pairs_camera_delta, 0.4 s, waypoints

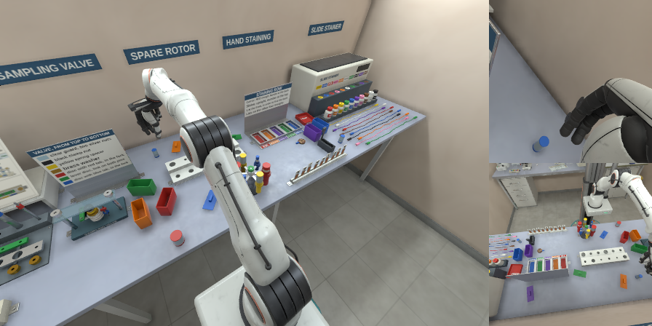R -432 -146 893, 1 72 69, -81 -40 42, 39, tips 21 36 176, 34 97 178, 9 97 178, -14 57 93, -30 55 85. Base. Head -32 45. Camera 702, 0 -71 -70

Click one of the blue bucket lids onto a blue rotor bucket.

position x=-45 y=+34 z=+66 rotation rx=+0.8 ry=+0.0 rz=+0.7 grip=+1 thumb thumb_x=+0 thumb_y=+0 thumb_z=-1 index index_x=+1 index_y=+1 index_z=+0 ring ring_x=+0 ring_y=+0 ring_z=+0 little little_x=+0 little_y=+0 little_z=+0 | base forward=+0 left=+0 turn_left=+0.0
